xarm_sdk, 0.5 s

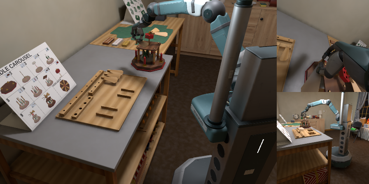R 609 387 977, -2 6 -100, 88 48 1, 8, tips 18 30 107, 18 62 109, 6 45 64. Base. Camera -701 617 1486, 82 -15 -56, -18 -98 -1
arm.set_servo_cartesian([609.4, 387.4, 976.7, 179.4, -3.6, 118.9])
arm.set_gripper_position(70)
arm.move_thumb(17.8, 30.5, 107.2)
arm.move_index(17.7, 61.7, 108.7)
arm.move_middle(6.4, 45.0, 63.5)
base.move(0.0, 0.0, 0.0)

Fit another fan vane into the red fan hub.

arm.set_servo_cartesian([670.3, 291.2, 1013.5, 180.4, -5.0, 106.9])
arm.set_gripper_position(0)
arm.move_thumb(18.1, 39.7, 102.6)
arm.move_index(19.9, 50.7, 102.6)
arm.move_middle(6.4, 44.5, 64.0)
